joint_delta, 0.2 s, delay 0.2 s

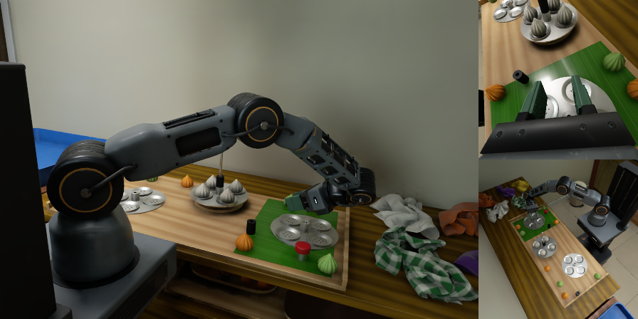R joints 51 64 61 47 96 44, 485 -304 97, 26 83 -50, 95 -30 -1, 42. Torso joints 508. Base. Camera -344 -404 466, 91 30 -30, 33 -94 7

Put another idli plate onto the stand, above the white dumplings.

R517578398504537508500 B500500500
